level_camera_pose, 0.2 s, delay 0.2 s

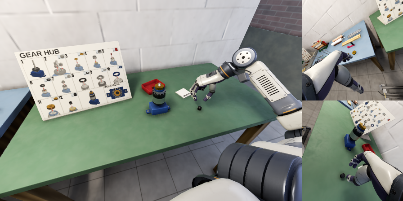R 233 370 448, 0 100 0, -97 0 24, 29, tips 15 25 125, 24 68 126, 7 69 125, -10 40 66, -21 40 59. L -596 202 -110, 0 100 0, 58 0 -81, 96, tips 15 12 123, 21 -106 124, 4 -106 125, -13 -107 122, -28 -104 102. Base. Head -36 41. Camera 1291, 0 65 76, 100 0 0
R558592362500600500403500524029t500500500i500500500m500500500r500500500l500500500 L351550223500600500558500419096t500500500i500500500m500500500r500500500l500500500 B500500500 E500500

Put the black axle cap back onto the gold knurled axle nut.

R559600362500600500403500524028
